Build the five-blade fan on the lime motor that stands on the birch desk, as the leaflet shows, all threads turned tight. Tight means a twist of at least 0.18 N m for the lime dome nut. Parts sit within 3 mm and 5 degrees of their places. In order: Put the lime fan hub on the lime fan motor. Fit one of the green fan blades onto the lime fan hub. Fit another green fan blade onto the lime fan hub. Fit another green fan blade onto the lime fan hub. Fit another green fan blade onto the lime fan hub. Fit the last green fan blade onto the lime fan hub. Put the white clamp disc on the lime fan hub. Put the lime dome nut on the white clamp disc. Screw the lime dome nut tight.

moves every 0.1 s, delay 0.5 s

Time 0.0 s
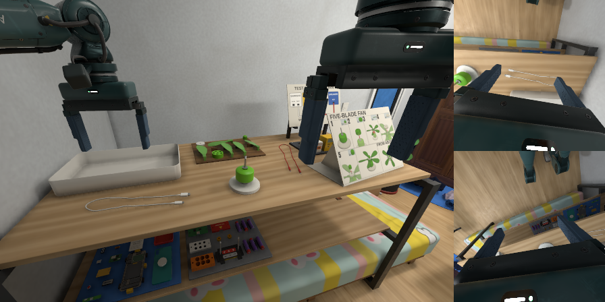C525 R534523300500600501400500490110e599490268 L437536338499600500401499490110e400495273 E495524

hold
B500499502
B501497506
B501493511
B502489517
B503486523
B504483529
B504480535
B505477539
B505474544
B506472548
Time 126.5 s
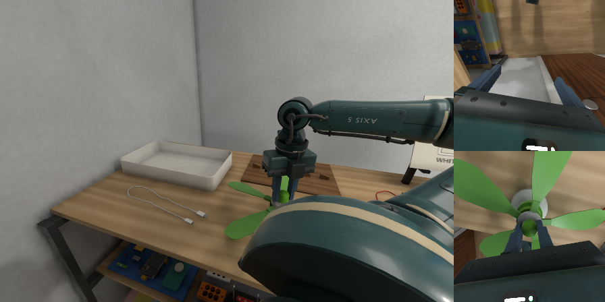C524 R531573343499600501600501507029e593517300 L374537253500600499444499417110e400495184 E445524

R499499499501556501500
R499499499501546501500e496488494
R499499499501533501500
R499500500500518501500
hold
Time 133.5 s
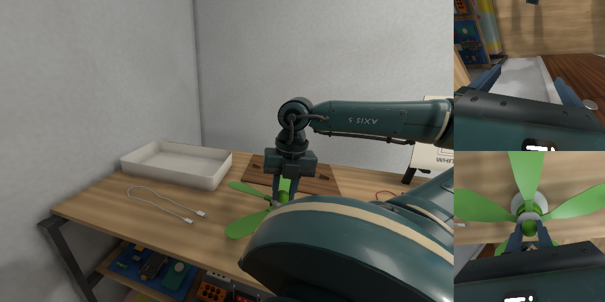C524 R531573343499600501596501473029e593517299 L374537253500600499444499417110e400495184 E445524

R499500499501546501500e497490495
R499500499500533501500
R499500500500518501500
hold
hold
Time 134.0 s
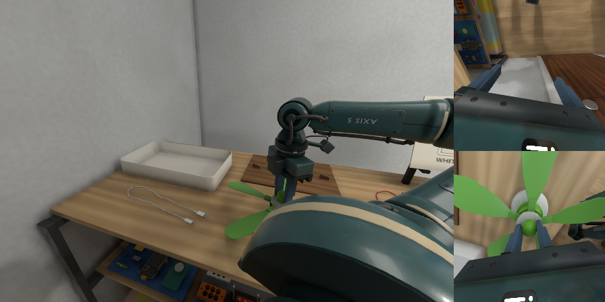C524 R531573343500600501521501402029e593516300 L374537253500600499444499417110e400495184 E445524

R499500499500499500510
R499500499500499500509
hold
hold
R500500501501498500500
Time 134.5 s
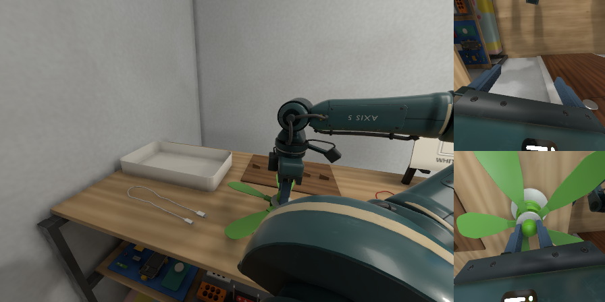C524 R531573343499600501479500402029e592513298 L374537253500600499444499417110e400495184 E445524

R500499501500488500500
R500499500500475500500
R501500500500460500500
R500501500500448500500e506520507
R500501500500443499500
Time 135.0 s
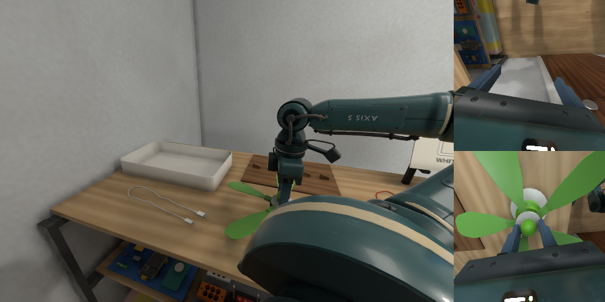C524 R531574343499600501480500402038e592513298 L374537253500600499444499417110e400495184 E445524

R500500500500442499500e504521509
R500500500499442499500
R500500500499442499500
R500500500500442500500e502517506
R500500500500442500500
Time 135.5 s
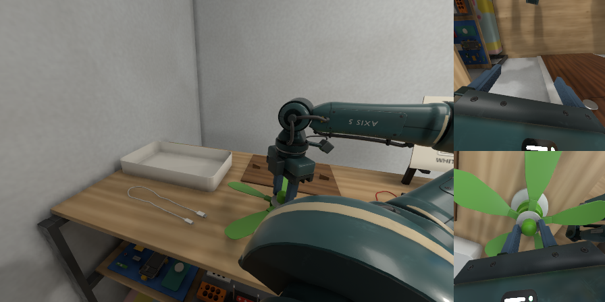C524 R530573343499600501546502411038e594518300 L374537253500600499444499417110e400495184 E445524

R500500500500442500500
R500500500500442499500e501514506
R500500500500442499500e500506503
R500500500500442500500
R500500500500442500500e500500499
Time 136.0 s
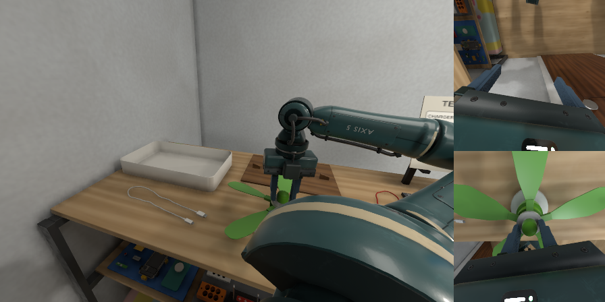C524 R531573343499600501600501500038e595528304 L374537253500600499444499417110e400495184 E445524

R500500500500442499500e500496499
R500500500500442499500
R500500500499442500500e499498500
R500500500499442500500
R500500500500442499500e501498499
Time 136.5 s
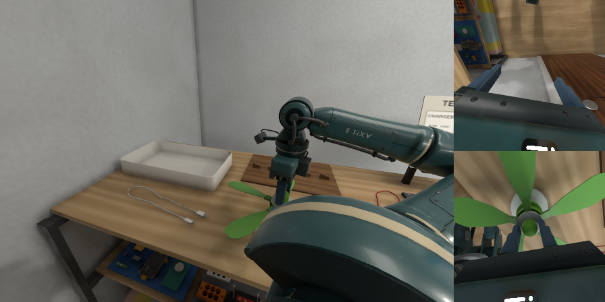C524 R531573343499600501546500589038e596533306 L374536253500600499444499417110e400495184 E445524

R500500500500442499500e501498499
R500500500500442499500
R500500500500442500500e500500499
R500500500499444500500
R500500500499454499500
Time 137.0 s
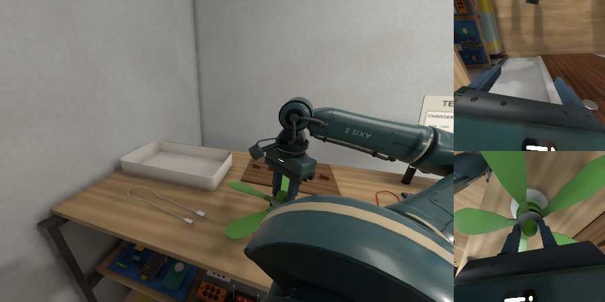C524 R531573343499600501443499582038e596533306 L374537253500600499444499417110e400495184 E445524

R500500500500467500500
R500500500500482500500
hold
hold
hold
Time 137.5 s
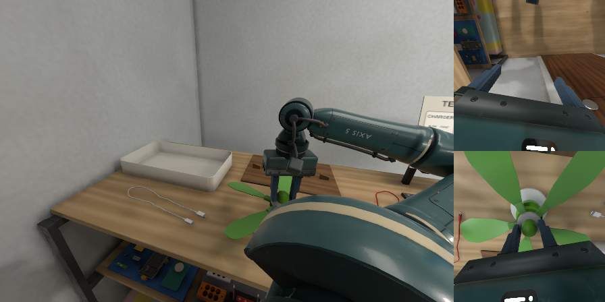C524 R531573343499600501400499491038e596533306 L374537253500600500444499417110e400495184 E445524

R500500500500500500463
hold
hold
hold
hold
hold
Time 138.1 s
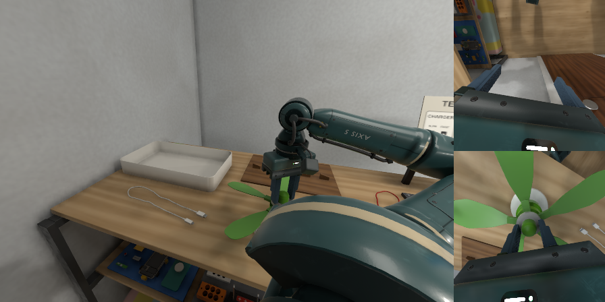C524 R531573343499600501405499468038e596535307 L374537253500600499444499417110e400495184 E445524

R500500500500507500500
R500500500500519500500
R500500500500533500500
R500500500500547501500
R500500500501554501500
R500500500501557501500
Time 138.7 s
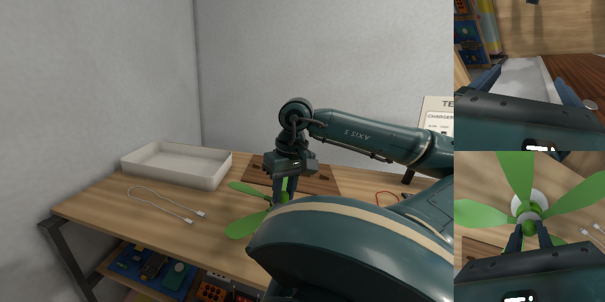C524 R531573343499600501405500468028e596535307 L374537253500600499444499417110e400495184 E445524

R500500500501558501500e498487494
R500500500501558501500
R500500500501558501500
R500500500501558501500
R500500500501558501500
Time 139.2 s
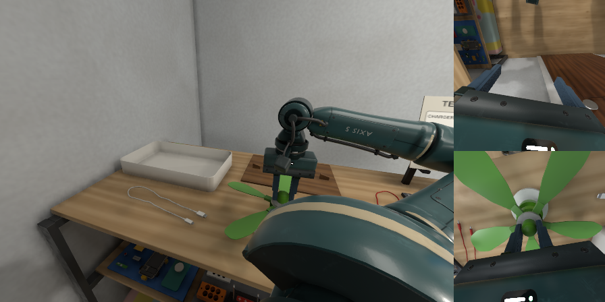C524 R531573343499600501406499535028e595529305 L374537253500600499444499417110e400495184 E445524

R500500499501558500500e496484493
R500500499501558500500e499496498
R500500499501558500500e501502500
R500500500501558500500e500501500
R500500499501558500500e500498498
